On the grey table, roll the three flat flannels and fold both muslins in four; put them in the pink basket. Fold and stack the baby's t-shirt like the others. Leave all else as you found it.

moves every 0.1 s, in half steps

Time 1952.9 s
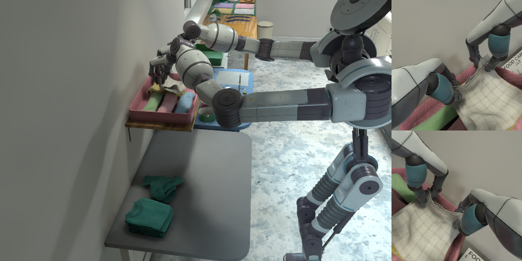C534 R457683672486598489402484488000t523552651i531571655m506571654e598667703 L453682642490599513591515462000t523455654i532435656m505435655e530654520

R484518503502500498500 L484516501
R486520505502500498500 L486520501500502498500
R488522505500500496500 L488522499498502498500
R488524505e490498495 L488520499498500498500
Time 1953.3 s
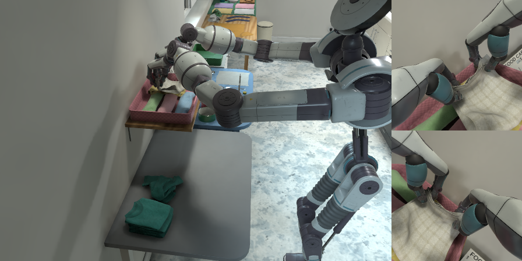C534 R455687672488599489402487487000t523552651i531571655m506571654e595668701 L451686642492599513591513461000t523455654i532435656m505435655e531656522

R488522503502500498500 L488520501498500498500
R492514505 L492514499
hold
L500498498500500500500
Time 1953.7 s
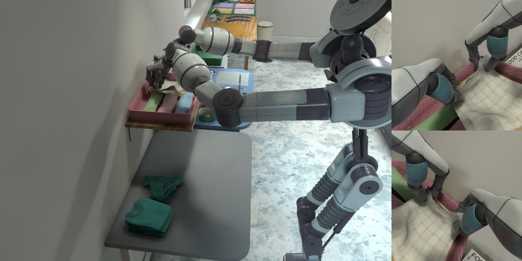C534 R453690672489599490402488487000t523552651i531571655m506571654e594667700 L450688643492599512591512461000t523455654i532435656m505435655e531656524

L500500498
hold
hold
L498500498
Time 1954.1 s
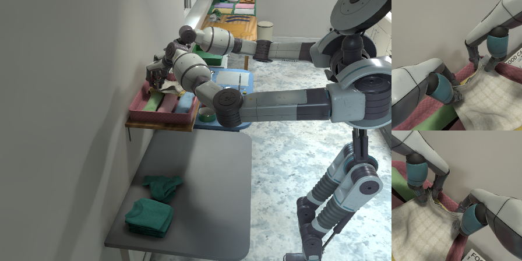C534 R453690672489599490402487487000t523552651i531571655m506571654e594667700 L450688643493599512591512461000t523455654i532435656m505435655e531656524

hold
hold
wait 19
R498502504 L496502498
R494506504 L494504498
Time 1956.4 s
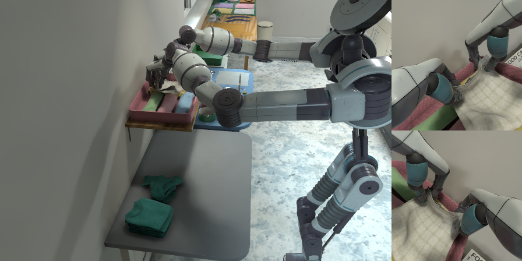C534 R453690672489599490402487487000t523552651i531571655m506571654e594667700 L450688643493599512591512461000t523455654i532435656m505435655e531656524

R492510505 L492506499
R492510505 L492506499
R492508505 L492504499
R492508505500502502500 L492504499500500502500
